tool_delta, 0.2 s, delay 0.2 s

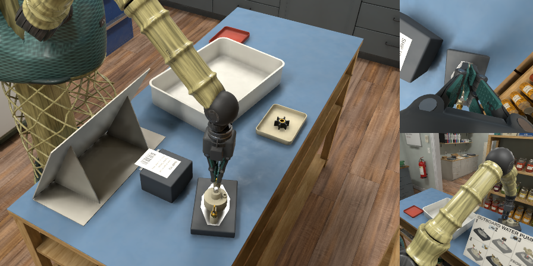R 54 894 837, -1 100 -1, 98 1 -22, 3. Base. Camera 989, 0 67 75, 100 0 0

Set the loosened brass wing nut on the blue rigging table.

R501500497500501466497 B500500500
